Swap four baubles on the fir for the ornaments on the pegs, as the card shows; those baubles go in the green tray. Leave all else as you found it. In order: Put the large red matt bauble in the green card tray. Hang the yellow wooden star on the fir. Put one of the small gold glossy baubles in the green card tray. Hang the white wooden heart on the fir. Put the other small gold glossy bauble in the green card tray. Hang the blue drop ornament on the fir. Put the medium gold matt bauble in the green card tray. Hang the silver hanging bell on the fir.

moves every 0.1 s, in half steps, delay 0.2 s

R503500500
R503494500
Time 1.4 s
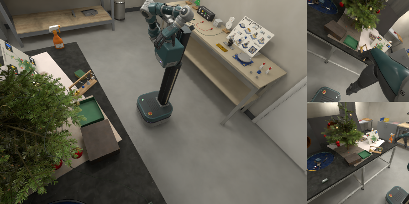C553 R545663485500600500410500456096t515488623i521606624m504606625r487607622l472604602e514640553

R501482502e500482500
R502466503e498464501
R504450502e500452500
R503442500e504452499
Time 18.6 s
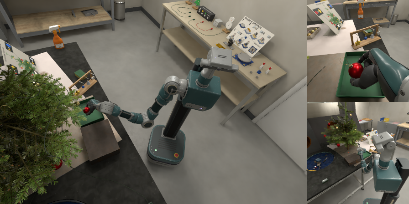C553 R422758410439578483473500596030t515515624i515574625m506545563r490542557l478542551e528767404

R500502503
hold
hold
hold
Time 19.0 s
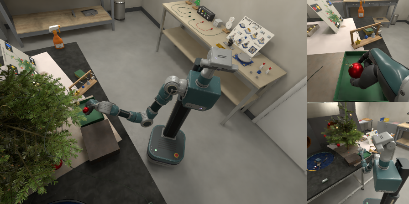C553 R420761412441579483473500596030t515515624i515574625m506545563r490542557l478542551e527767406

R499508496
R497522490500498500500
R492536483
R490544480500498500500
R490548480500498500500
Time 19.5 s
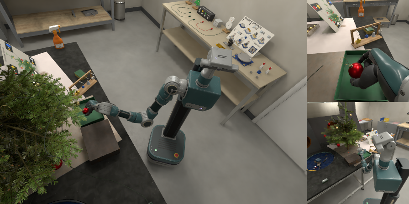C553 R419763411441579483473500596030t515515624i515574625m506545563r490542557l478542551e527768406

R493546485
R498536491
R500526497
R501512502
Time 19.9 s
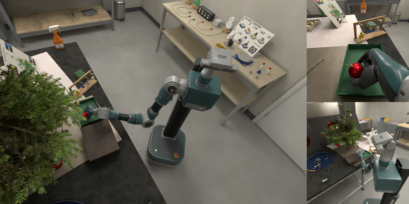C553 R417772407441579483471500596030t515515624i515574625m506545563r490542557l478542551e529768405

R502504503
hold
hold
Rt501509499i501491499r500501499
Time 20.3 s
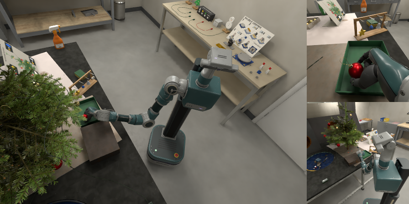C553 R417776406441579483471500596030t515515624i515574625m506545563r490542557l478542551e530769406

Rt500503500i500497500r500501500
Rt500499500i500501500r500499500
Rt500499500i500501500r500499500
Rt500498500i500502500
Rt500498500i500502500
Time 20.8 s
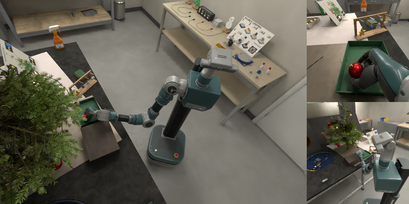C553 R417776406441579482471500596032t515513624i515576625m506545563r490542556l478542551e530769406

Rt500495500i500506500m500500502r500500502l500499501
Rt500496500i500507500m500499505r500499504l500500503
Rt500498500m500500506l500499504
Rm500500506r500499506l501497504
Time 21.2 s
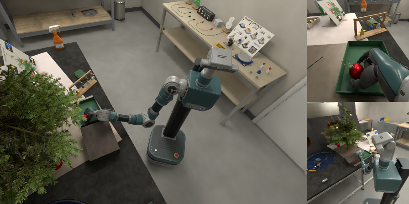C553 R417776406441579482471500596038t515510624i515580625m506545564r490541557l478541552e530769406

R503496500m500500505l501498504
R505484503m500499504r500500504l501499503
R509466505t500501500m500499503r500500502e491498505
R513446510r500500502l500500502
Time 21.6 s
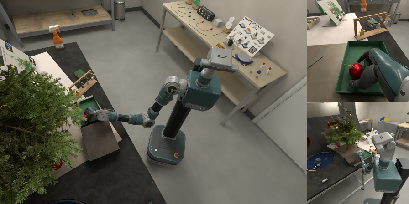C553 R417776406441579483471500596040t515509624i515584625m506544572r490540564l479539557e530769406

R512432519500502500500t500502500i500498500
R505428539500510503500t500503500i500496500
R497436561500520503500t501508500i501492500m500500498r500500498l500500498
R486458580501528504500t500501500i500499500m500501500r500501500l501500500
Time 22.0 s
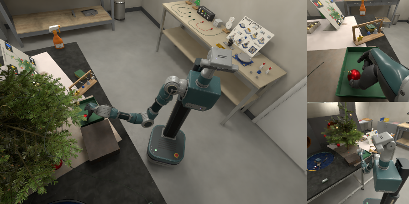C553 R419765409441579483472500596038t515510624i515583625m506543574r490540566l478539559e528768406

R477478590501534504500i500503500m500500501r500500501e458482515
R472492594499536506500t500497500r500500501l500500501e456480519
R470494595499538506500e455478520
R470494595501538507500
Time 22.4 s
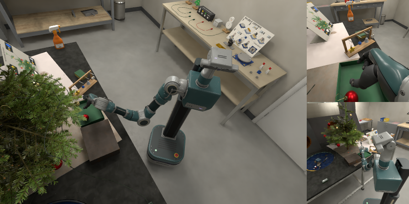C553 R415757426436577496493499600035t515512624i515581625m506544574r490540566l479539559e521765406

R471494592502536506500
R470502582501534504500
R469510568501534504500
R470520549501530504500
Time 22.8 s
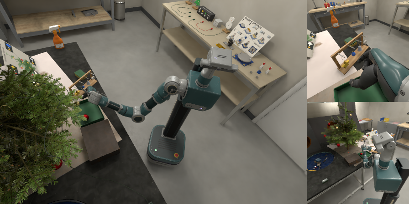C553 R408757445434574513518499598036t515511625i515582625m506543575r490540566l478539559e512760410

R474526531501526504500
R480526516501520504500
R486520508500514503500
R495510504
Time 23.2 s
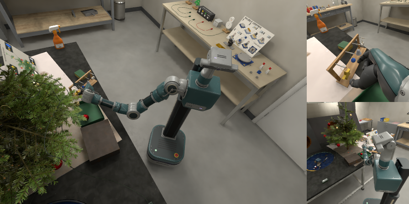C553 R402761455436573526538500592036t515511624i515582625m506543575r490540566l478539559e504754413

hold
hold
hold
hold
R502500499
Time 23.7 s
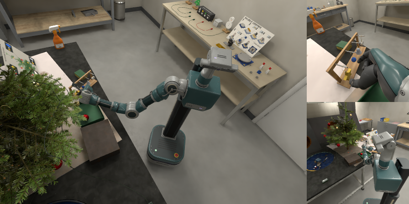C553 R400763456437572529542500591036t515511625i515582625m506543575r490540566l478539559e501751413

hold
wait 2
R494512505
R485526507
R476540511
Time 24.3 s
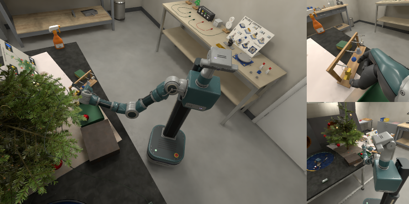C553 R400763455437572529542500591036t515511624i515582625m506543575r490540566l478539559e501751413

R471542512
R474538513
R480528510t500504500i500497500
R486520508t500506500i500495500
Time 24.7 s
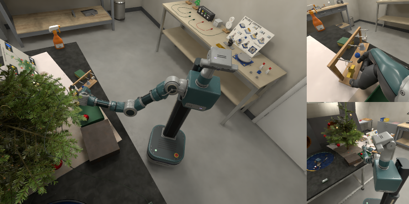C553 R395772457437572529542500591036t515511624i515582625m506543575r490540566l478539559e498749415

R489514509i500495500
R495510507t500504500i500495500
R500502503t500504500i500495500
Rt500504500i500495500
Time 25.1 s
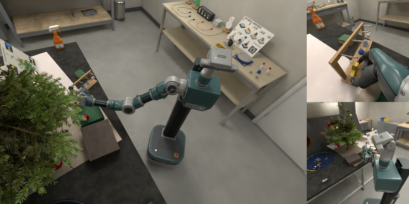C553 R391776459437572529542500591029t515517625i515577625m506543575r490540566l478539559e495745418

Rt500504500i500495500
Rt500504500i500495500
Rt500504500i500495500
Rt500505500i500495500
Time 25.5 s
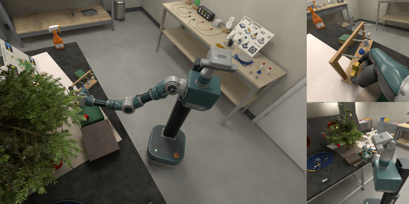C553 R391777459437572529542500591021t515521625i515571625m506543575r490540566l478539559e494745418

Rt500505500i500495500
Rt500505500i500495500
Rt500505500i500495500
Rt500503499i500497499
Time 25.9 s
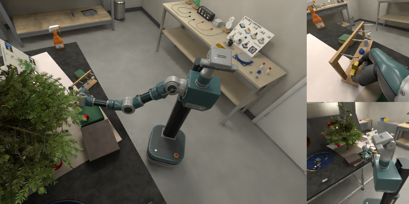C553 R391777459437572529542500591013t515527625i515566626m506543575r490540566l478539559e494745418

Rt500507498i501493498m500500498r500500498l501500499
Rt501512496i502489496m500500497r500500497l501500497
Rm500500497r500500497
Rt501512497i501488497m500500497r500500497l501500497
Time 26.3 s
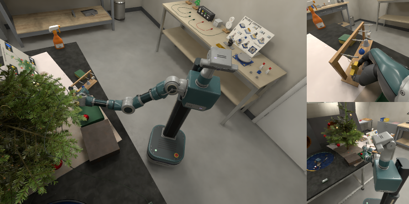C553 R391777459437572529542500591011t515527625i515564626m506543574r490540566l479539559e494745418

Rm500500497r500500497
Rt501508499i501491498m500500497r500500497l500500498
Rt501505499i501495499m500500497r500500497l500500498
R506494501m500500497r500501498l500501499
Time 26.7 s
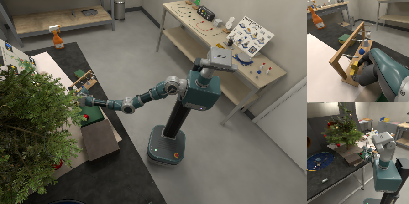C553 R391776459437572529542500591010t515528624i515563626m506544570r490540561l479539555e494745418

R509484498m500501498
R517480492r499502500l500501500
R527486486
R538490483
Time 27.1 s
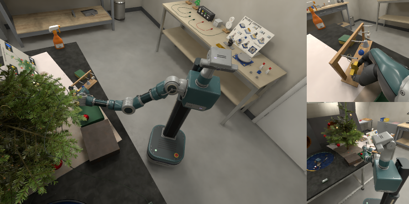C553 R392775459437572529542500591011t515528624i516564626m506544566r490541559l479540554e495745417

R542484482
R541462481501498502500
R536438482t500507499i500493498
R540422476501496504500t501508498i501492497r500500499l500500499
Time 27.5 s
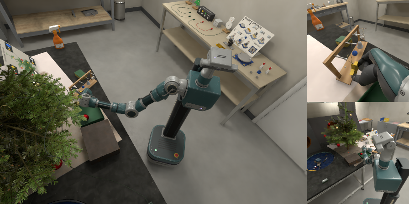C553 R398773455437572529542500591012t515528624i516564626m506545566r490542559l479540554e501751414

R550420466502494509500t500510498i501491497m500500498r500500498l500501498
R561424455504490515500t501511497i502490497r500501498e545532483
R566428445506486518500t501512497i502489497m500500498r500501498
R568434444505484519500m500500498
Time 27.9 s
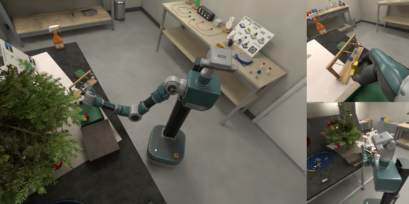C553 R407757449433569527538501592011t515528624i515564625m506545565r490542558l478541552e507755409

R569434443505484519500i501488497l500500499
R568434441505484519500
R566436438505486519500e543520489
R563438435505490516500e534514486
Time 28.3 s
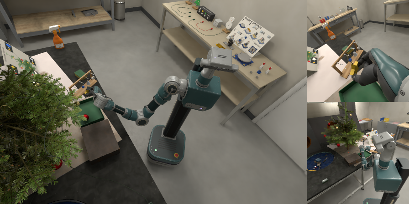C553 R419744438423560522529502596011t515528624i515564625m507545563r490543557l478541552e518763406

R562440430504492515500e527506479
R560442425501494512500e521500468
R558444421502496509500e514494463
R555446418502498506500e509488457
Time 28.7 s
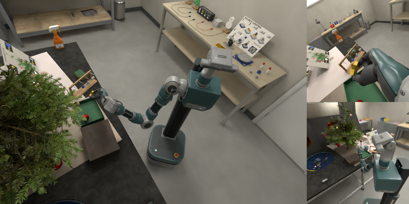C553 R433730422414549516520502598011t515528624i515564626m507545563r490543556l478541551e527766402

R553448415502500506500e514480440
R550450412501502504500e517474431
R548452409501502504500e512470434
R544454407e512468437
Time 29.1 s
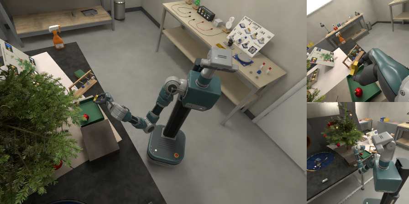C553 R444719405412545516519502598011t515528624i515564626m507545563r490543556l478541551e530764393

R538456403500500503500e519464434
R533460400500496503500e520460435
R526464398500494503500t500508498i501492497
R521468397501492502500t500507499i501493498m500500501
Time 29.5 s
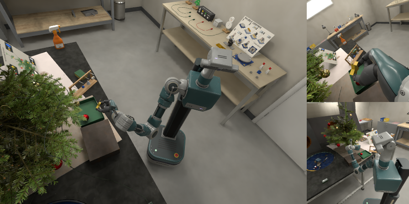C553 R453710385411543517519502598011t515528624i515564626m507545563r490543556l478541551e533757379

R514472395501490502500t500506499i501494499m500500502r500500501l501500501
R511476395500490500500m500500503l501500502
R508476394500488500500i501493498r500499502
R507476393500488500500t501507498i501492497
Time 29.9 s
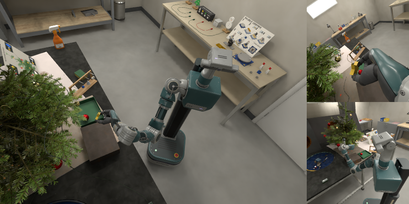C553 R456704363410542512514501599011t515528625i515564626m507544564r490543557l478541552e536749368

R507478393500486500500t501508498i501491497m500500499r500500499
R507478393500486500500t501510498i501490498l500500499
R507478395500486500500t501511497i502489497m500500498r500501498
R507478395500488500500t501512497i502488497l500500499
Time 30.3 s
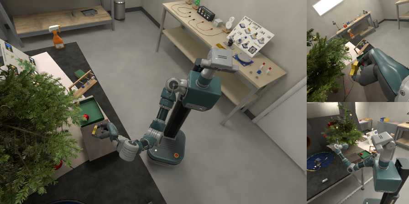C553 R457700344410542506507501600011t515528624i515564625m507544565r490542558l478541553e538739359

R507478393501488502500m500501499
R502478402500488500500
R492482419500488500500l500501499
R482488451
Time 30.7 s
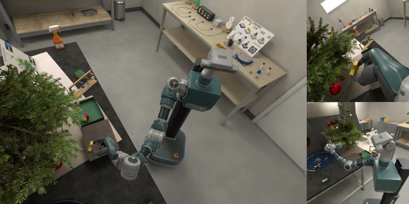C553 R458695318409542499499500600011t515529624i515564626m507545563r490543557l478541552e539725351

R472494481500494500500
R476498501
R488498507t501508498i501491497
Rt501505499i501494498m500499501l501499501
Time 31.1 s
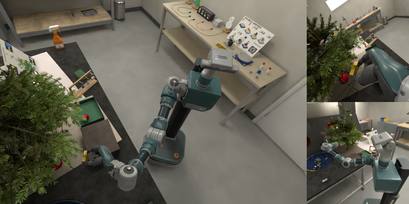C553 R453693309409542495494499600011t515529624i515564626m507545563r490543556l478542551e536714348

Rm500499502r500499501l501499502
R504500502t500505499m500499502r500499502l501499502
Rm500500502
hold
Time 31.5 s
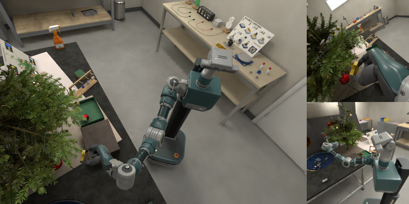C553 R452693310410542495494499600011t516528625i516564625m507544564r490542557l478541552e535714348

hold
R504498505
hold
hold
hold
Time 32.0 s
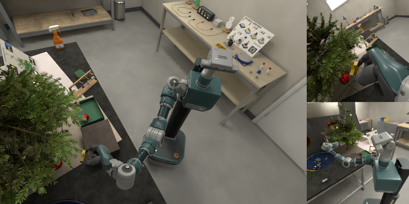C553 R452693310410542494494500600011t515528625i516564625m507544566r490542558l479541553e535715348

R494498505
R483498508499500498500
R477498510
R479498512
R480498510
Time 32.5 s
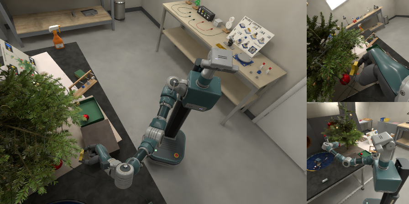C553 R450693310410543494494500600011t515528625i516564625m507544566r490542558l479541553e534714348

R482498509
R482498509
R480498510
R480498510
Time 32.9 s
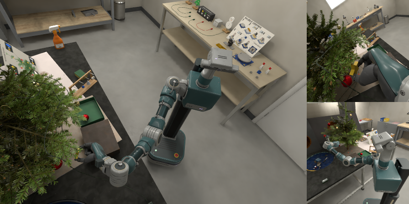C553 R445693312410543494494500600011t515528625i516564625m507544566r490542558l479541553e532714349

R485500510
R492500506
hold
hold
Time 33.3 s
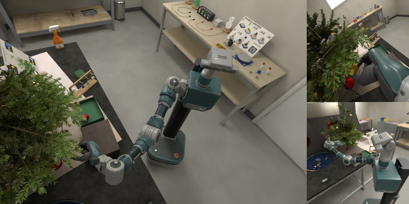C553 R441694313410543494494500600011t515528625i516564625m507544566r490542558l479541553e529713350

hold
hold
hold
R504496505
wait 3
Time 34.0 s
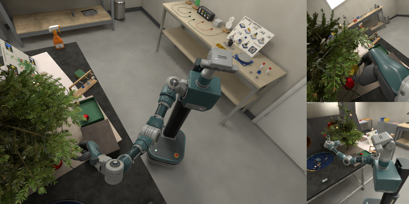C553 R441693314410543494494500600011t515528625i516564625m507544566r490542558l479541553e529713350

R504502502
R502508503
R502510503
R502510503t501505499i500496499m500500501r500500501l500500501
Rt500502500i500499500
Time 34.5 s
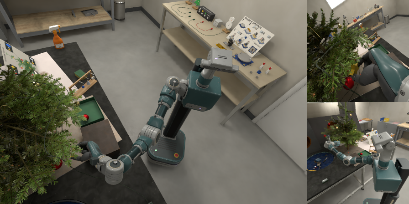C553 R441695314410543494494500600011t515528625i516564625m507544566r490542558l479541553e529714350

Rt500499500i500501500m500500499r500500499l500500499
Rt500499500i500501500m500500499r500500499l500500499
Rt500498500i500502500
Rt500497500i500502500
Rt500495500i500505500m500500502r500500501l501500501
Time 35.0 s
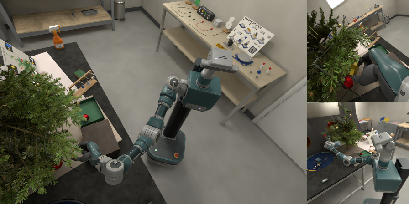C553 R441696314410543494494500600013t515526625i515566625m507544566r490542558l478541553e529715350

Rt500490500i500510500m500498504r500498503l500500503
Rt500486500i500515500m499500506r500497504l500500503
Rm499500506l500500503
Rt500494500r500500502
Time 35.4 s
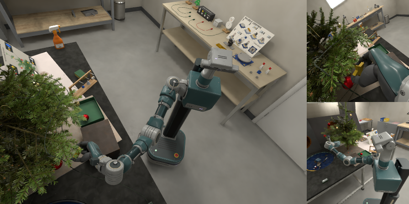C553 R441696314410543494494500600022t515521625i515572626m507544568r490541560l478541554e529714350

Rm500500502r500500502l500500502
Rr500500502
Rm500500501r500500502
R505498503r500501502l501498502
R518492504
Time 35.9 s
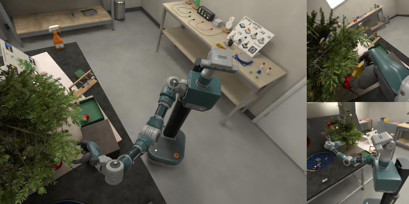C553 R441696314410543494494500600038t515510625i515583625m506544574r490539564l478541558e529714350

R532486502t500501500i500497500
R553482496t500503500i500495500
R564484498
R559490527500494503500t500503500i500497500
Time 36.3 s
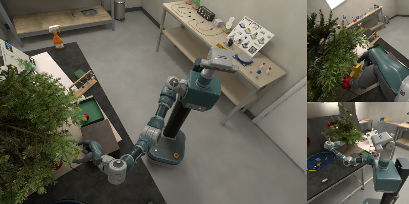C553 R443695314410543494494500600038t515510625i515582625m506543574r490540566l479539560e531715350

R544500562498488504500t500503500
R524506595497482505500t500503500e530600538
R511506614497478505500i500497500
R505508623498478507500t500506499i500493499m500500498r500500498l500501498
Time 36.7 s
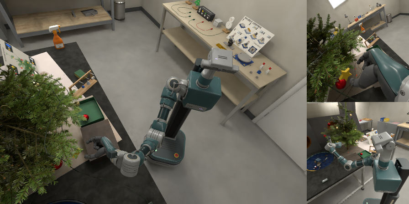C553 R455693320410542488487501599032t515514625i515578626m506543574r490540566l479539560e537725351

R503508623498478507500t500501500i499500500m501500500r499500500l500501500e483588572
R497508622498478507500r500500501l500500501e456580586
R491508621498478507500i500504500m500500501e443572596
R484508622498476507500e457560590
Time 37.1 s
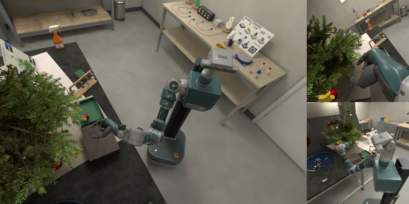C553 R456695344412537472470502596027t515517625i515575625m507543574r490540565l479540559e540745363

R480506620498476507500e469548580
R473506618498476507500e485538565
R465506614496478508500e487530558
R461508612496478508500e480524562
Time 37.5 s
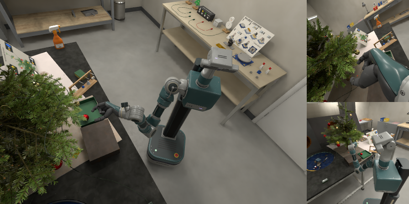C553 R453697365416534458456502590029t515516625i515577625m506543574r490540566l479539560e531758381

R458508612498478507500e469520568
R462506604498478507500e467514564
R467504590497480505500e471508556
R476504567498486504500e478504543
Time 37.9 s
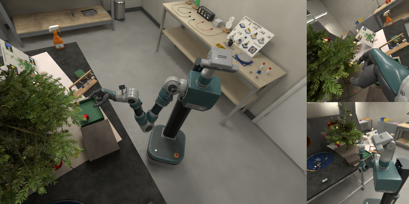C553 R444698390423528442440501580029t515516625i515577625m506543574r490540566l479539560e527763394

R484502548500490503500e486502531
R493500526e491500517
hold
hold
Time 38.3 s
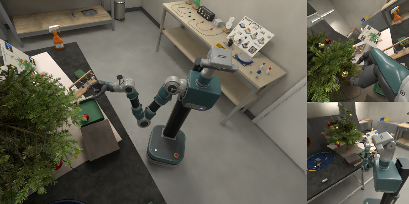C553 R439699402429526435433500574029t515516625i515577625m506543574r490540566l479539560e522764403

hold
hold
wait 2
R503500500
hold
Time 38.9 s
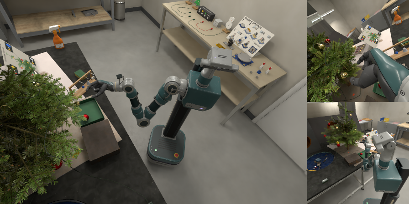C553 R439699403429526435432500573029t515516625i515577625m506543574r490540566l479539560e522764404

hold
R501500502
hold
R499500498
R491502489
R480506475
R470512462
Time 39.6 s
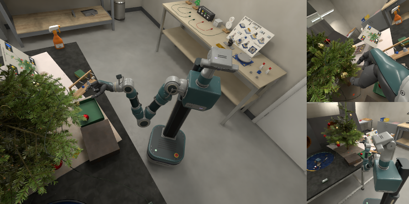C553 R438699402429526435432500574029t515516625i515577625m506543574r490540566l479539560e522764404

R463514456
R463514456e501498489
R466512463
R473510473
